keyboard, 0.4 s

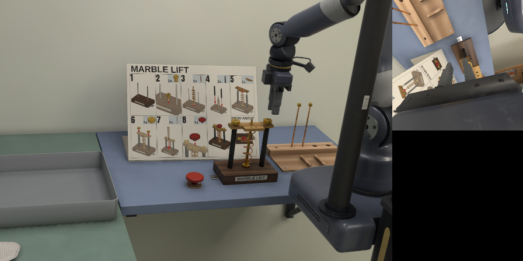R 281 596 1652, 0 100 0, 18 0 -98, 26. Base. Camera 805, 3 38 92, 100 -9 0

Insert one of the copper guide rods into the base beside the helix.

> d30 r5 w45 q26 j1
